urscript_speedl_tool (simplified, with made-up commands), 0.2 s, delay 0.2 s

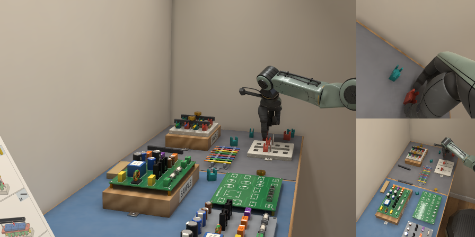R 353 436 1818, 0 100 0, 33 0 94, 20, tips 19 29 149, 20 84 151, 8 52 89, -14 48 80. Base. Camera 1320, 0 21 98, 100 -2 0

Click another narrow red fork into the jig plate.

speedl(in_tool([0.000, 0.000, 0.000, 0.00, 0.00, 0.00]), a=5)
rq_move(218)
set_thumb([-0.001, 0.022, 0.000])
set_index([0.001, -0.023, 0.000])
set_middle([0.000, 0.000, 0.000])
set_ring([0.000, 0.000, 0.000])
set_base([0.000, 0.000, 0.00])
